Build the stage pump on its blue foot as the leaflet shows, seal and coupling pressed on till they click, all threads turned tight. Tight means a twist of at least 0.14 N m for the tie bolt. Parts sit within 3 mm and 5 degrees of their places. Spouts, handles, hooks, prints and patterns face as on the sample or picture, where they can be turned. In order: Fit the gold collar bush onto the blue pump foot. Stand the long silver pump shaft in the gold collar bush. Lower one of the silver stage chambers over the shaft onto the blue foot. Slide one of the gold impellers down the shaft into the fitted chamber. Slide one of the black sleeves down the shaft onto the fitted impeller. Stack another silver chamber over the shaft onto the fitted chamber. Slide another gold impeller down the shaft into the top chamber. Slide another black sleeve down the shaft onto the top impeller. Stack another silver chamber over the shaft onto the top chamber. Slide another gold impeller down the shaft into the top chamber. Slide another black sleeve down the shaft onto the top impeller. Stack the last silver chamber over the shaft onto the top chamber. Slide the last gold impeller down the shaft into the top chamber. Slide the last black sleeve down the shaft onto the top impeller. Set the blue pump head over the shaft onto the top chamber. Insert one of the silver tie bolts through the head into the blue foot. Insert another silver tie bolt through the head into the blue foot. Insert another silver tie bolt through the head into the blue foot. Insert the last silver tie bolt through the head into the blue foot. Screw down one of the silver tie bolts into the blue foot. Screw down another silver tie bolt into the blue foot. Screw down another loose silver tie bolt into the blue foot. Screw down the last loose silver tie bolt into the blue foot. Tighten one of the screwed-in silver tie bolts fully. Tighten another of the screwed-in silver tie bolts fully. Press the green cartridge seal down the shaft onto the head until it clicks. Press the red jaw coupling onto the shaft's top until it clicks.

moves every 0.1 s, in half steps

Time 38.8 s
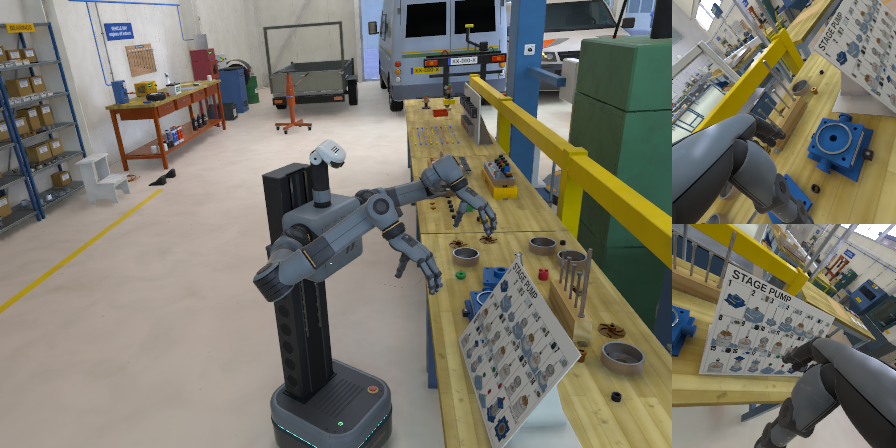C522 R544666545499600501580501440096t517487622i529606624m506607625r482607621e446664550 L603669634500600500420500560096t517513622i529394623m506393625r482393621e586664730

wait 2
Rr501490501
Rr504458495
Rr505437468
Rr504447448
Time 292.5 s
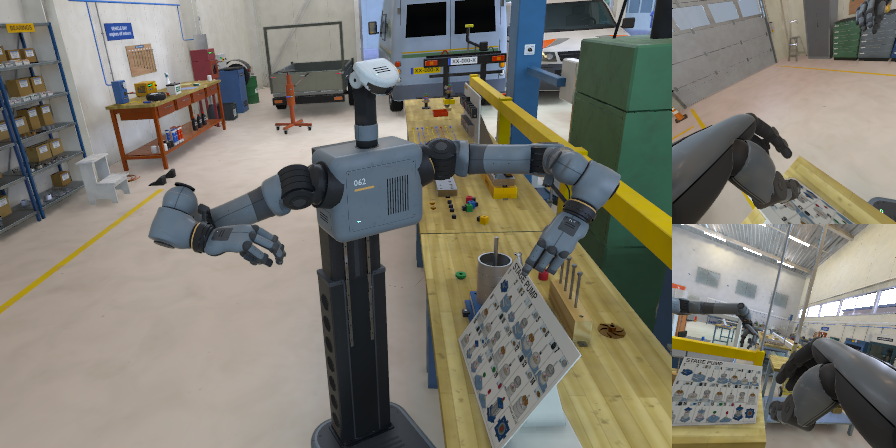C522 R459615487564574519573448455024t517526624i525567625m506567625r487540566e399628566 L600632491468592521555499584017t517477624i526431625m506456575r487460567e640602587

Re497494503 Le492564489
L497500500e486568483
Le485558484
L500500500
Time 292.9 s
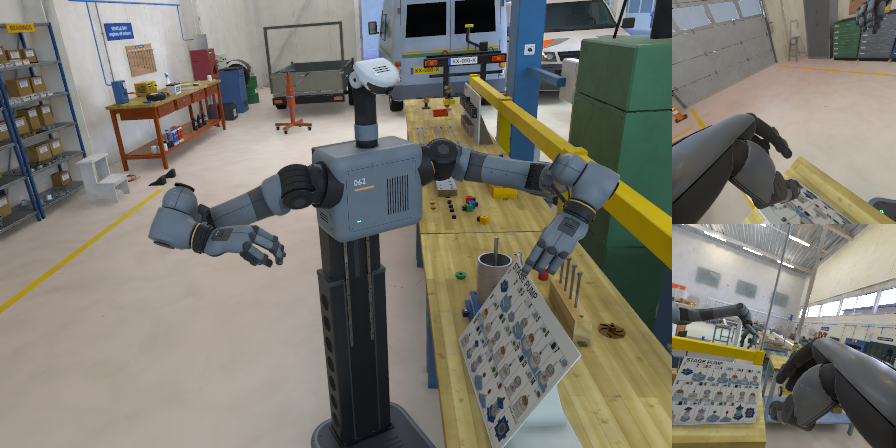C522 R459616487564574519573448455024t517526624i525567625m506567625r487540566e399627567 L600632491468592521555499584017t517477624i526431625m506456575r487460567e638615585

hold
hold
L507506507500498500500
L518514516500494500500
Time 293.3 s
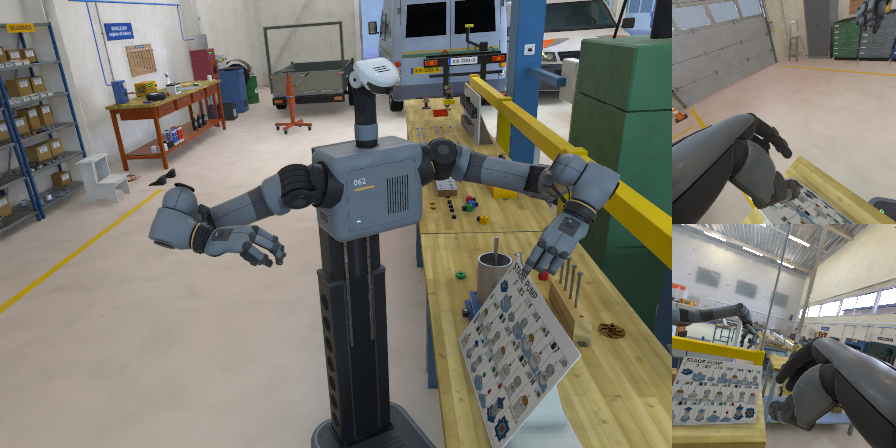C522 R459616487564574519573448455024t517526624i525567625m506567625r487540566e399627567 L600633491468592521554499584017t517477624i526431625m506456575r487460567e638616585

L535528530501488501500
L550540541501484501500
L564552552501478501500
L571558559501476501500
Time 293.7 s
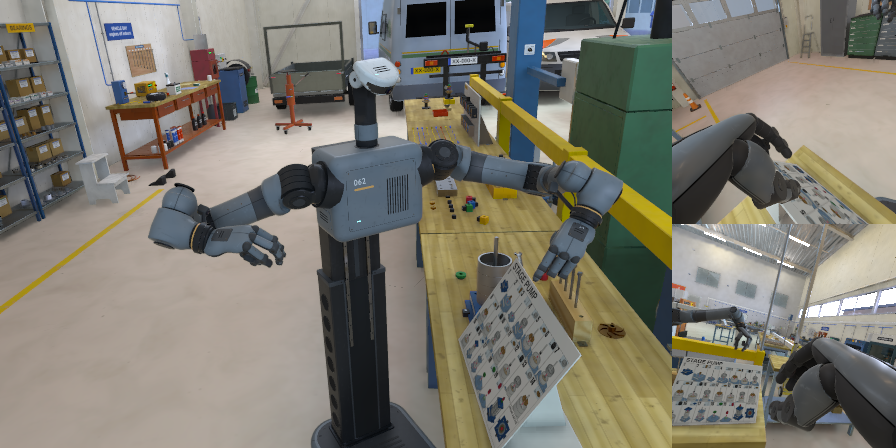C522 R459616487564574519573448455024t517526624i525567625m506567625r487540566e399627567 L610641499465592518544499590017t517477624i526431625m506456575r487460567e640618598

L574562562501474501500
L574562562501474501500
L572562561501476501500
L574562560503476500500
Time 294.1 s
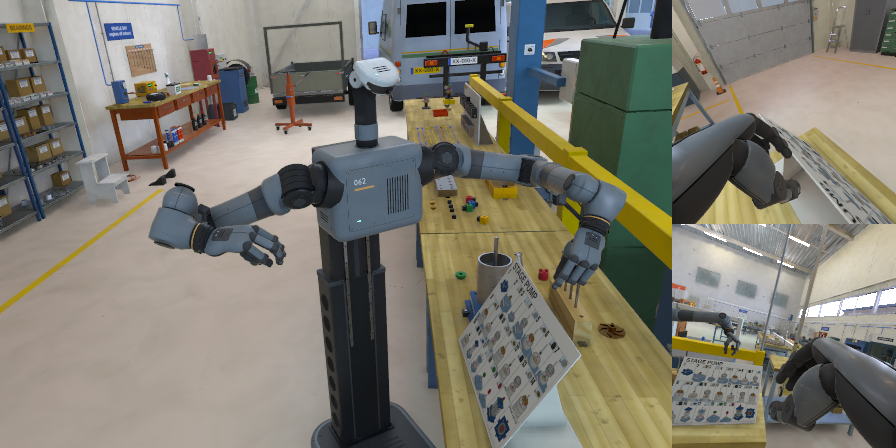C522 R459615487564574519573448455024t517526624i525567625m506567625r487540566e399627567 L626654513461591512526499597017t517477624i526431625m506456575r487460567e640617618

L575562561503474500500
L575560561501474501500
L574560560501476501500
L574562560503476500500
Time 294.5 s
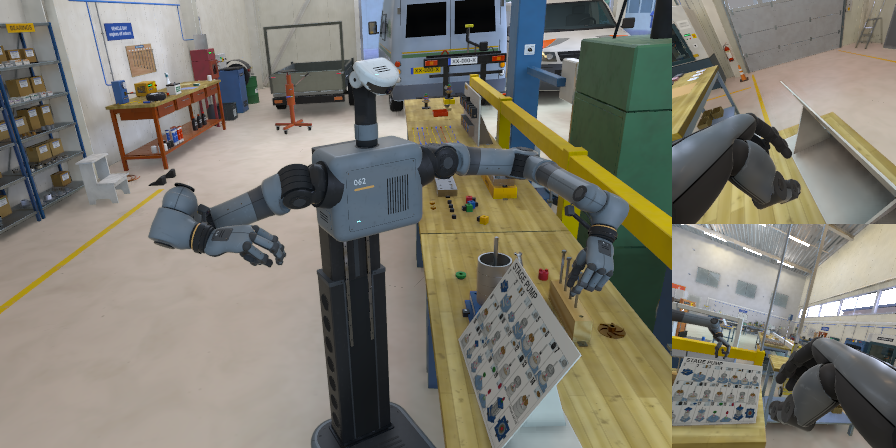C522 R459616487564574519573448455024t517526624i525567625m506567625r487540566e399627567 L642667525459591505507498600017t517477624i526431625m506456575r487460567e637615631

L574562560503474500500
L572560561501474501500
L572560561501474501500
L574562562503476500500e488508522
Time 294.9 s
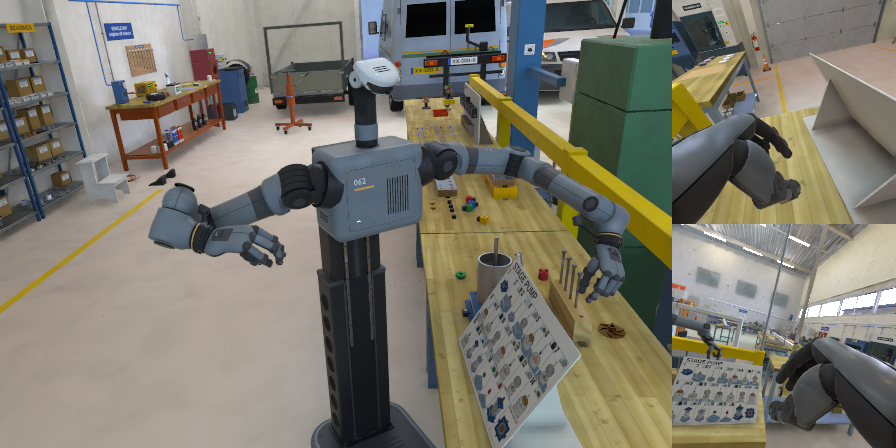C522 R459616487564574519573448455024t517526624i525567625m506567625r487540566e399627567 L658680538457590498488497599017t517477624i526431625m506456575r487460567e634616638

L574562560503476500500
L574562560501474501500
L572562561501474501500
L572560561501476499500
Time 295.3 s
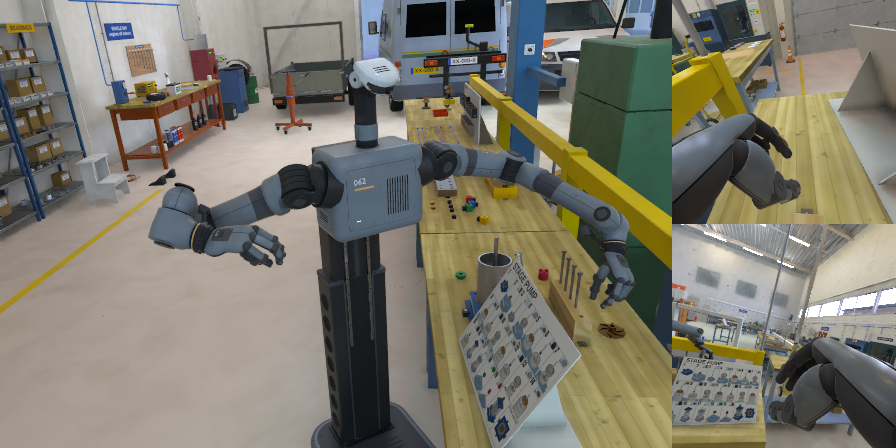C522 R459616487564574519573448455024t517526624i525567625m506567625r487540566e399627567 L674694551457590491470495595017t517477624i526431625m506456575r487460567e632621641

L574560560501476499500
L572560558503474500500
L574562560503474500500e499532476
L571560559503476500500e502532468
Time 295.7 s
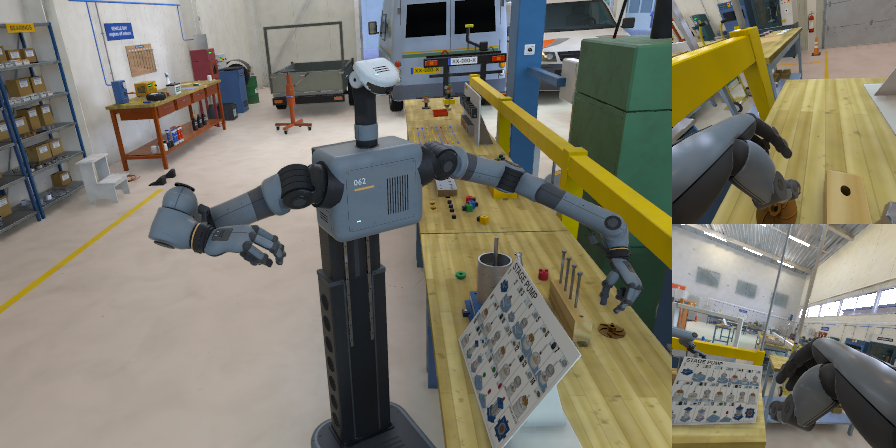C522 R459616487564574519573448455024t517526624i525567625m506567625r487540566e399627567 L690707564459590484453494588017t517477624i526431625m506456575r487460567e630629638

L565554554503478500500e501532460
L556546546501480499500e504528455
L540532533501486499500e504518460
L524520519500490500500
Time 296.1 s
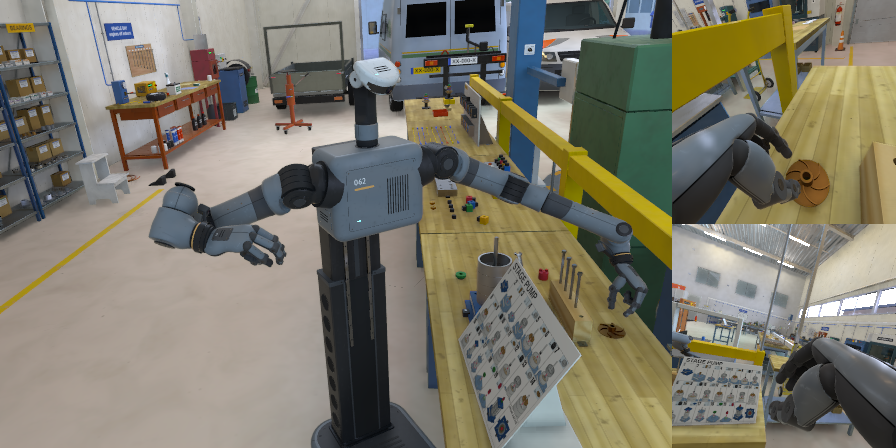C522 R459615487564574519573448455024t517526624i525567625m506567625r487540566e399627567 L701717574461590479441493580017t517477624i526431625m506456575r487460567e631635628

L511510509
hold
L500498500501500499500
L500498500
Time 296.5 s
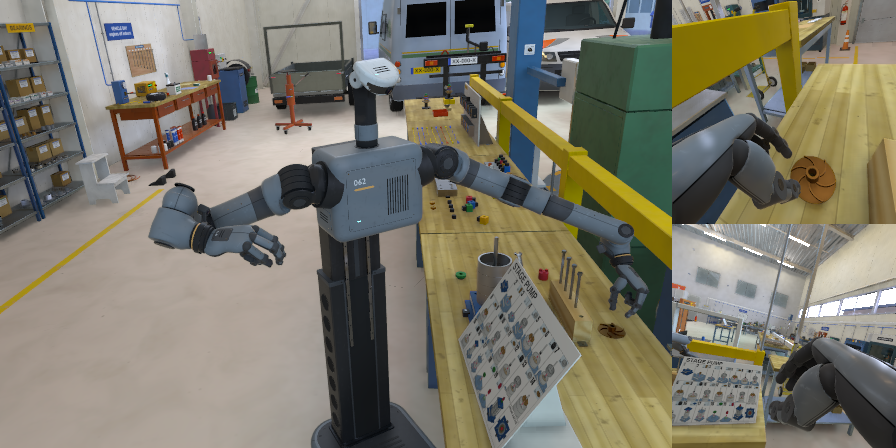C522 R459616487564574519573448455024t517526624i525567625m506567625r487540566e399627567 L703718575462590478439493579017t517477624i526431625m506456575r487460567e631636627

hold
hold
L493504496
L486508491
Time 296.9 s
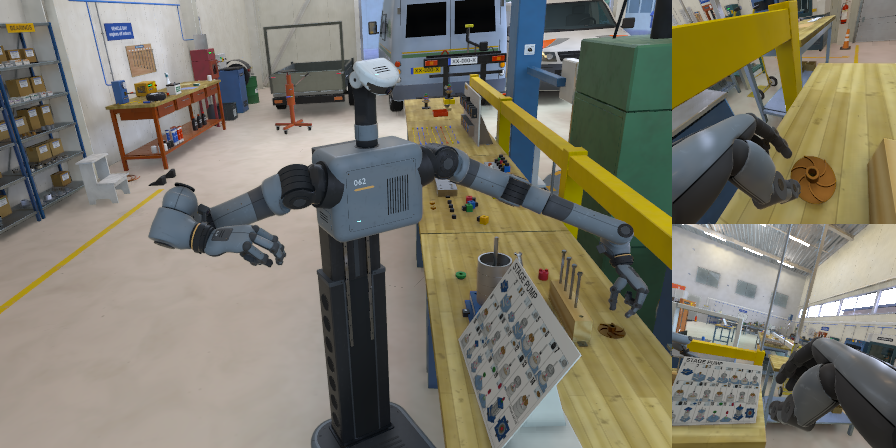C522 R459616487564574519573448455024t517526624i525567625m506567625r487540566e399627567 L702718574462590479439493579017t517477624i526431625m506456575r487460567e631636627

L478512485
L471516481
L472522482
L479524487
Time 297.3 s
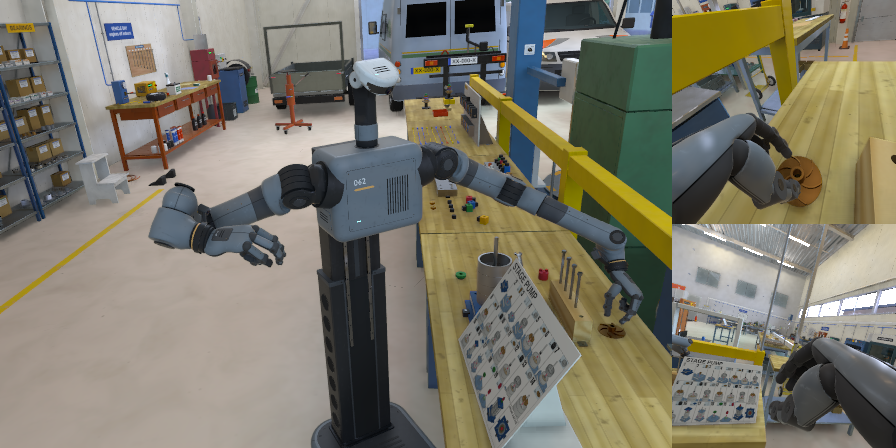C522 R459616487564574519573448455024t517526624i525567625m506567625r487540566e399627567 L697722571462590479439493579017t517477624i526431625m506456575r487460567e629637631

L490524493
L497524497t500496500i500504500
L499520499t500494500i500506500
L500512500t500494500i500507500
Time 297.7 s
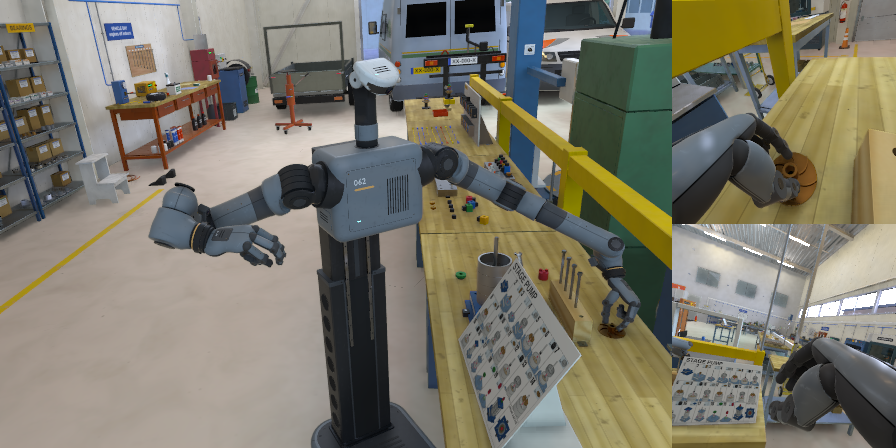C522 R459616487564574519573448455024t517526624i525567625m506567625r487540566e399627567 L696727570462590479439493579013t517474624i525433625m506456575r487460567e628640628

Lt500495500i500507500
Lt500495500i500502500
L499500501t500498499i500503499
Lt500494498i499507497m500500499r500499499
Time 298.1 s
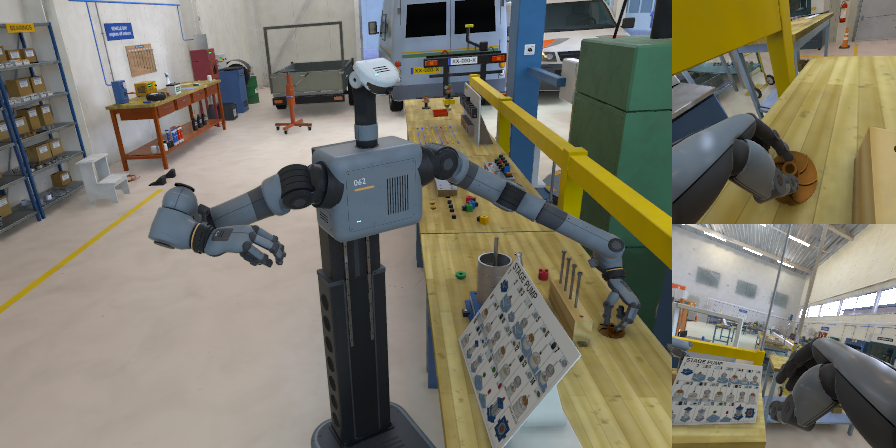C522 R459616487564574519573448455024t517526624i525567625m506567625r487540566e399627567 L696727570462590479439493579008t517471624i525436626m506456575r487460567e628640628

Lt501492498i499510497m500500497r500500497
Lt501492498
Lm500500497r500500497
L500498500m500500497r500500497
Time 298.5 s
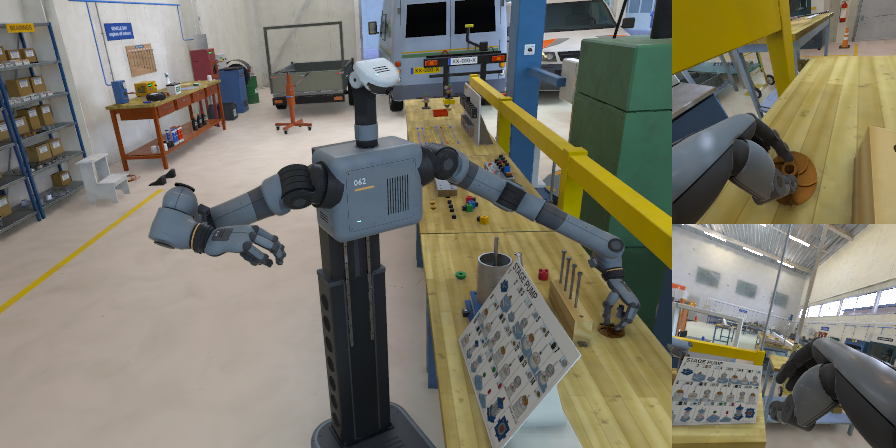C522 R459616487564574519573448455024t517526624i525567625m506567625r487540566e399627567 L696727570462590479439493579007t516470624i525438625m506456572r487460564e628640628

L500494500m500500497r500500497
L500486500
L501476499t502492498m500500497r500500497
L501466501
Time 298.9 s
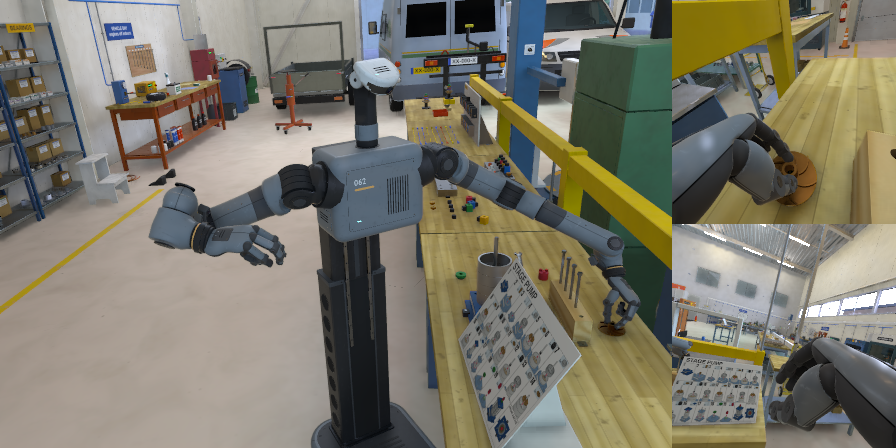C522 R459616487564574519573448455024t517526624i525567625m506567625r487540566e399627567 L696725570462590479439493579007t516470624i525438625m506456568r487460561e628639630

L501456501
L499462501m500500497r500499498
L499474499e505478514
L499488499
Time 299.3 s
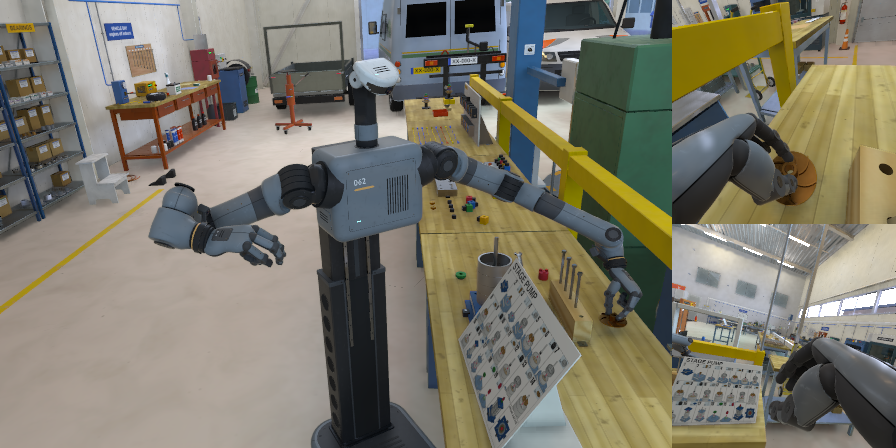C522 R459615487564574519573448455024t517526624i525567625m506567625r487540566e399627567 L696717570462590479439493579007t516470623i525438625m506456565r487459558e629634635

Lm500499498r500499499
hold
hold
hold
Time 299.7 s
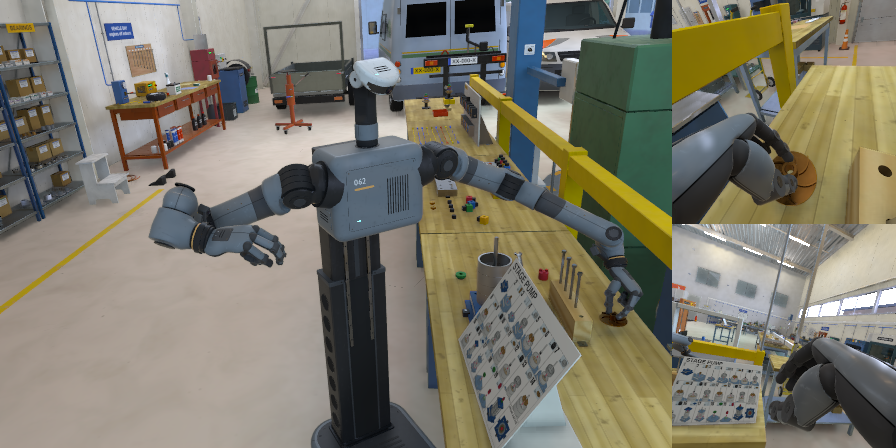C522 R459616487564574519573448455024t517526624i525567625m506567625r487540566e399627567 L696717570462590479439493579007t516470623i525438625m506455563r487458557e629633635

hold
L501498501
hold
hold
L499498501
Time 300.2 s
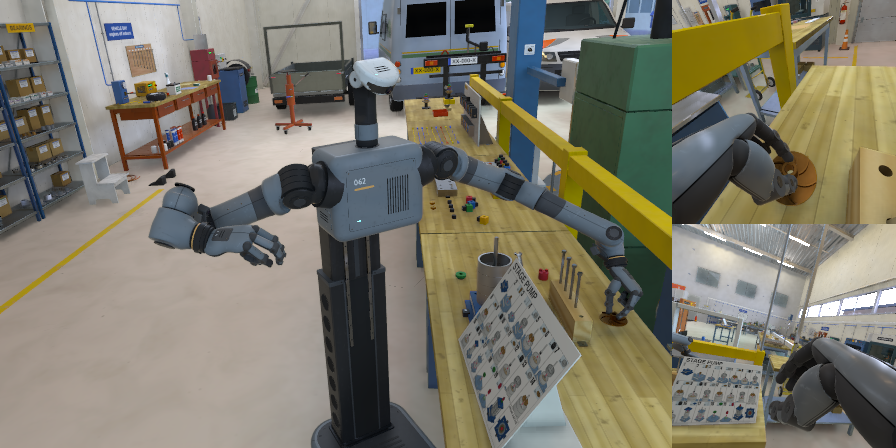C522 R459616487564574519573448455024t517526624i525567625m506567625r487540566e399627567 L696717570462590479439493579007t516470623i525438625m506455563r487458557e629633635

Lt503492498r500499499
hold
B500500503
B500500511
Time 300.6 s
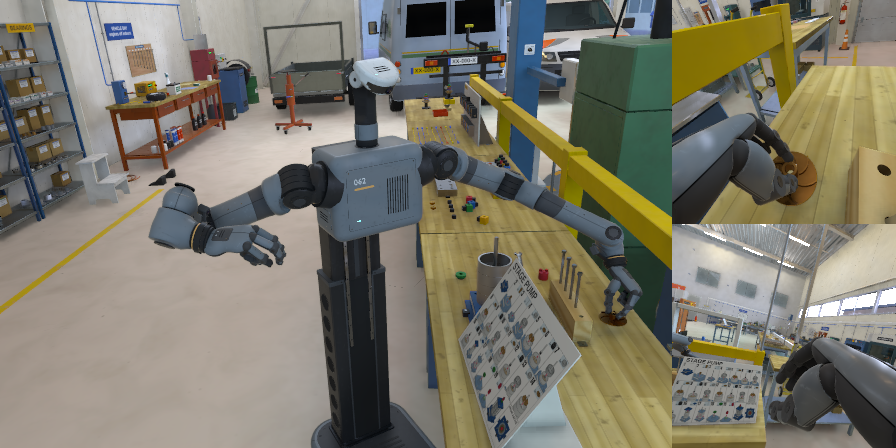C522 R459616487564574519573448455024t517526624i525567625m506567625r487540566e399627567 L696717570462590479439493579007t517470624i525438625m506455563r486457556e629633636

B500500524
L501500501 B500500538
R503500500 L501500504 B500500549
L501500504 B500500558
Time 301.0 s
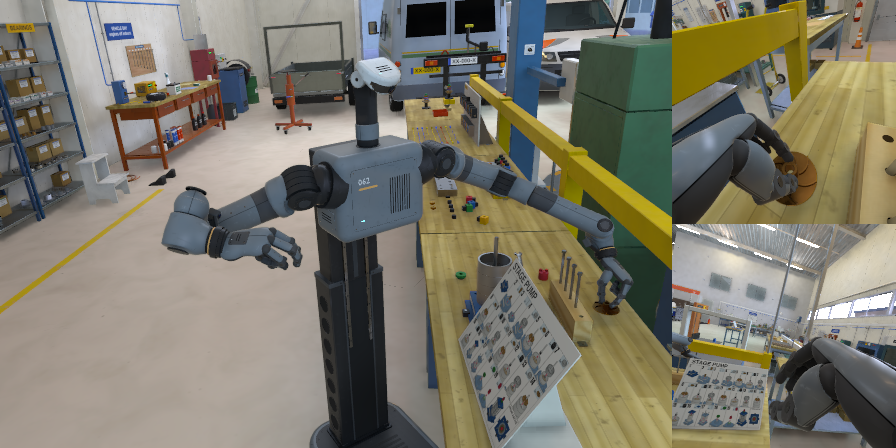C522 R470616482562574525577448462024t517526624i525567625m506567625r487540566e403627556 L698717589464590475431493572007t517470624i525438625m506455563r486457556e625633647

B500500565
B500500571
R500500500 L498498501 B500500576
L499500503 B500500579
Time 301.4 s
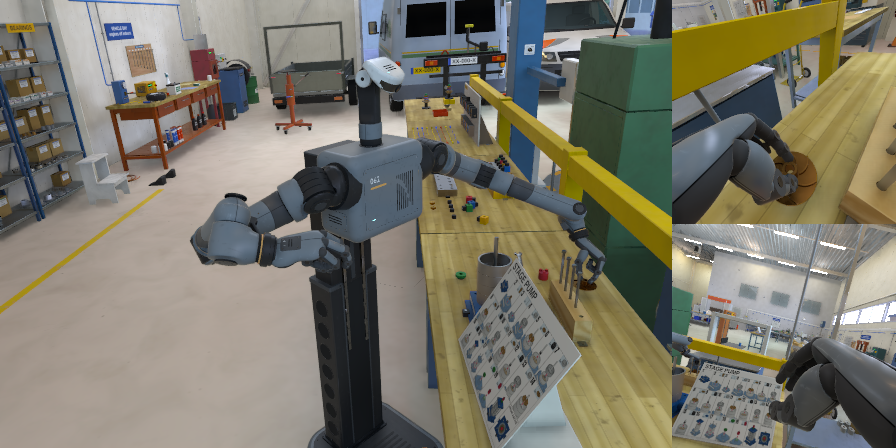C522 R496616477556574537583448479024t517526624i525567625m506567625r487540566e414627535 L697717628470590468418493557007t517470624i525438625m506455563r486457556e614633670

B500500579
B500500577
B500500573
B500500567
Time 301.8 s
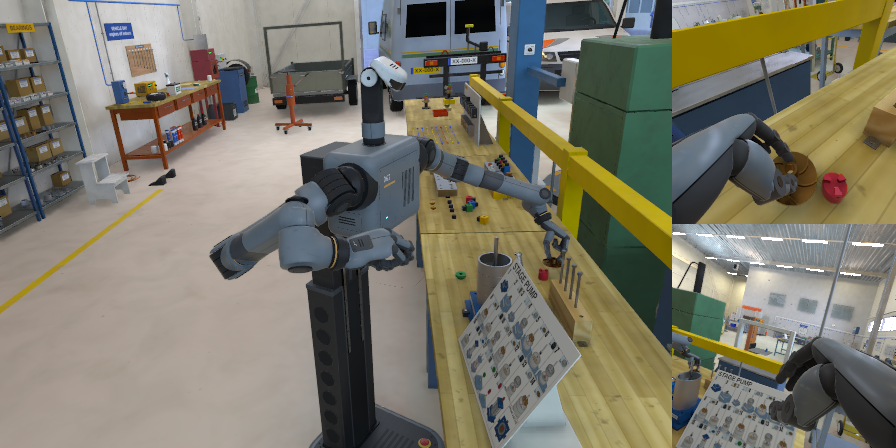C522 R525616477546574549586448498024t517526624i525567625m506567625r487540566e432627514 L686717670478590462407493537007t517470624i525438625m506455563r486457556e595633691

L500498498 B500500560
B500500551
L500498498 B500500540
L500498498 B500500528
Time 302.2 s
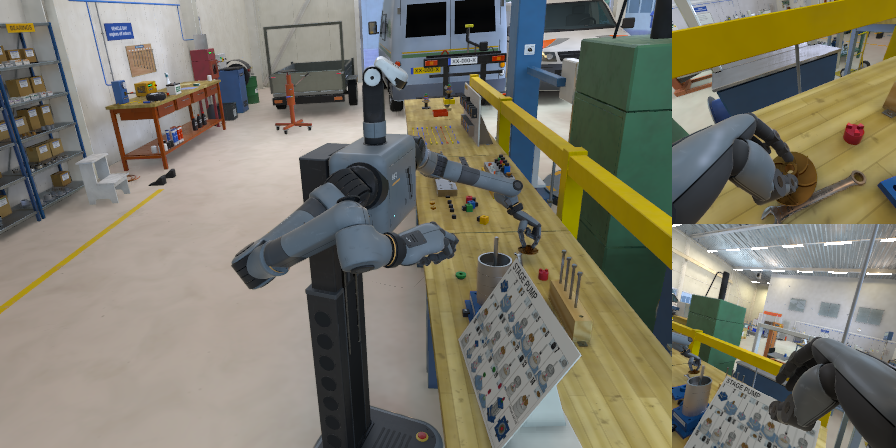C522 R545616481537574556585448512024t517526624i525567625m506567625r487540566e447627503 L673717696484590459403493522007t517470624i525438625m506455563r486457556e580633704

R498500498 L502498498 B500500516
R496500498 L502498496 B497500505
B486500499
B471500498
